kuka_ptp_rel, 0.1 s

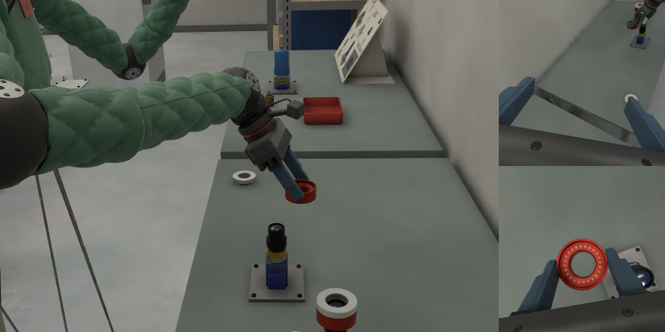R joints 43 81 -63 131 -141 74 84, 619 -471 172, 49 -24 -84, -45 -89 -1, 57. L joints 36 33 -8 122 -94 86 -43, 699 180 461, 30 -82 -49, -92 -11 -38, 110. Torso joints 825. Camera 300 -1414 672, 21 88 -42, 97 -25 -3

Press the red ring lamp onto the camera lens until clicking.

R: PTP_REL {A1 -0.81, A2 2.35, A3 -0.13, A4 1.00, A5 -0.27, A6 -1.20, A7 1.23}
R: GRIP(47.0)
L: PTP_REL {A1 0.00, A2 -0.01, A3 -0.01, A4 -0.06, A5 0.00, A6 0.00, A7 -0.04}
